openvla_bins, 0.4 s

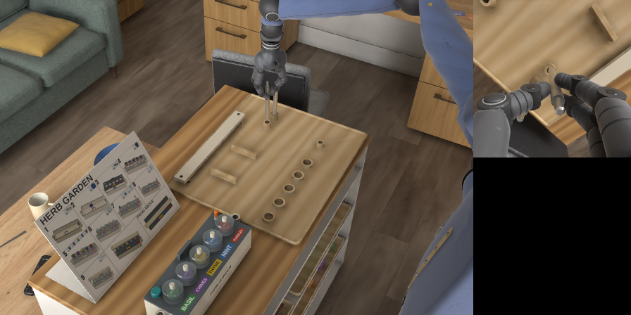R 113 -236 2042, -1 73 68, -96 18 -20, 2, tips 0 -13 177, 15 12 178, -15 12 178. Base. Camera 1407, 0 -73 -68

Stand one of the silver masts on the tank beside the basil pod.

103 157 65 128 128 128 0 128 128 128 128 127 128 128 127 128 128 128 128
